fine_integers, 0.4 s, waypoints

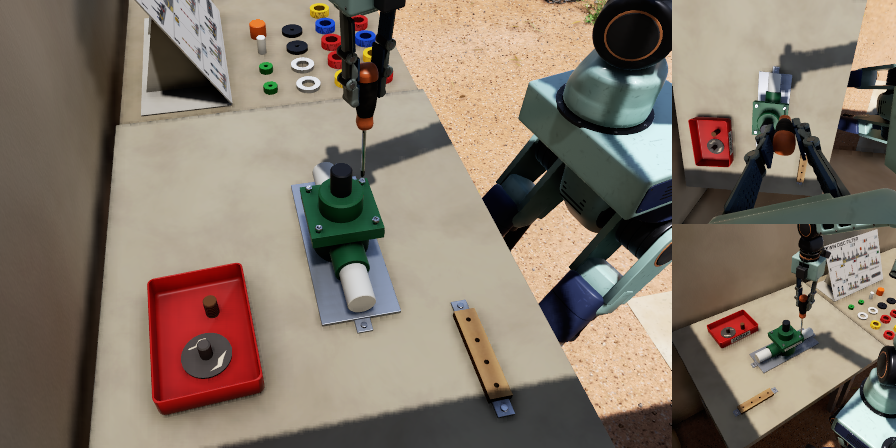R 423 -72 274, 0 -1 -100, -99 -16 1, 31. Base. Camera 726 516 717, -27 -62 -74, -92 40 1
42319,-7196,27388,23832,-20332,39,3063,0,0,0

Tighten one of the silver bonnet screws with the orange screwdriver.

42284,-6882,27366,30423,-7833,-18,0,3,-1,0
